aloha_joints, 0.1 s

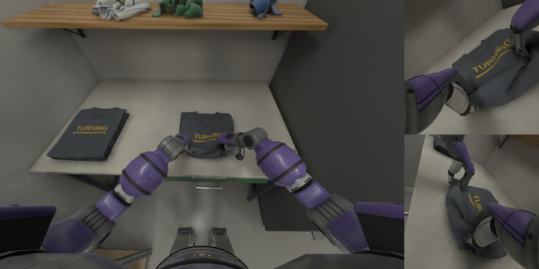R joints 21 28 -33 94 43 -55 -20, 410 -101 824, 0 1 -100, 68 74 1, 6, tips 21 38 124, 20 60 126, 4 58 124, -12 56 121. L joints 17 20 -38 100 -1 -65 39, 413 86 824, 1 0 -100, -100 7 -1, 13, tips 15 -31 125, 21 -59 126, 4 -60 125, -12 -56 121. Torso joints 538. Base. Head 0 54. Camera 77 0 1423, 58 0 -81, 0 -100 0
[0.299, 0.347, -0.660, 1.751, -0.021, -1.137, 0.687, 0.13, 0.015, -0.031, 0.125, 0.021, -0.059, 0.126, 0.004, -0.060, 0.125, -0.012, -0.056, 0.121, 0.372, 0.489, -0.581, 1.639, 0.753, -0.957, -0.355, 0.06, 0.021, 0.038, 0.124, 0.020, 0.060, 0.126, 0.004, 0.058, 0.124, -0.012, 0.056, 0.121, 0.538, 0.000, 0.000, 0.000, 0.002, 0.950]

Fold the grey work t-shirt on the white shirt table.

[0.293, 0.349, -0.660, 1.752, -0.025, -1.135, 0.689, 0.17, 0.016, -0.029, 0.124, 0.021, -0.065, 0.126, 0.005, -0.065, 0.125, -0.012, -0.064, 0.122, 0.368, 0.495, -0.579, 1.641, 0.754, -0.956, -0.358, 0.17, 0.014, 0.028, 0.124, 0.021, 0.064, 0.125, 0.004, 0.065, 0.125, -0.012, 0.067, 0.122, 0.537, 0.000, 0.000, 0.000, 0.002, 0.951]
